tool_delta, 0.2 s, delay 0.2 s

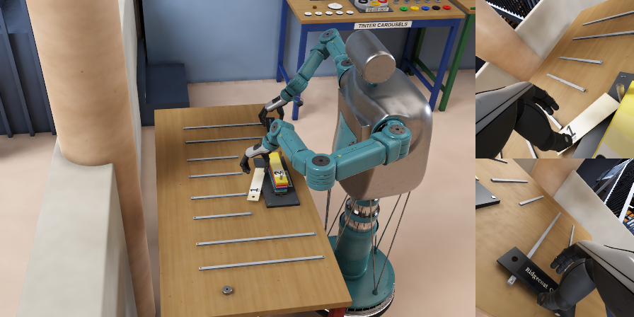R 187 1292 1945, 0 100 0, -100 0 -5, 51, tips 15 14 124, 21 79 125, 4 79 125. L 104 1234 1534, 11 99 -2, 98 -11 -17, 51, tips 15 -14 125, 21 -79 126, 4 -80 126. Base. Camera 1333, 2 61 79, 100 -2 0

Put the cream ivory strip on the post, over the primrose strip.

R500500500500500500501t500500500i500499500m500500500 L522492541494501504501t500500500i500500500m500500500
